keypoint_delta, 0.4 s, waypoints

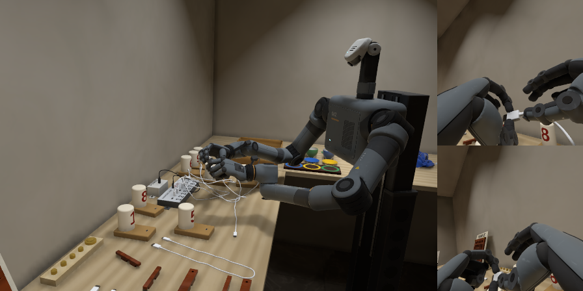R -17 396 1214, -18 36 -92, -82 -57 -6, 34, tips 17 21 123, 26 72 125, 6 72 125, -13 40 67. L -24 427 1168, -85 47 23, 52 69 51, 3, tips 16 -32 107, 25 -58 109, 6 -45 64, -14 -43 56. Base. Camera 607, 1 26 97, 100 -3 0

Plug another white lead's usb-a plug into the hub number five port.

R499514492504502500497497500t500501500i500500500m500499500r500500500 L501500499497498499502504504t502491497i499510494m500500500r500501500 B500500500
